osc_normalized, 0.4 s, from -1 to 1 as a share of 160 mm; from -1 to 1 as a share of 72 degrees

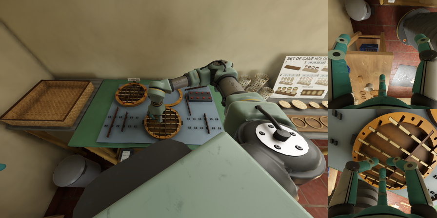R 428 -186 69, 4 4 -100, -51 -86 -6, 21, tips 0 -19 146, 16 10 147, -16 9 146. L 358 401 317, 0 0 -100, 0 -100 0, 142, tips 0 82 147, 71 -41 147, -71 -41 147. Base. Head -30 53. Camera 88 -38 645, 52 -31 -80, -51 -86 0

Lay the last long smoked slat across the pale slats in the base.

[0.369, 0.601, -0.001, -0.009, 0.008, -0.005, 0.69, 0.000, 0.000, 0.000, 0.000, 0.000, 0.000, 0.000, 0.000, 0.000, 0.003, 0.007, -0.003, 0.000, 0.000, 0.000, -1.00, 0.000, 0.000, 0.000, 0.000, 0.000, 0.000, 0.000, 0.000, 0.000, 0.000, 0.000, 0.000, 0.000, 0.000]
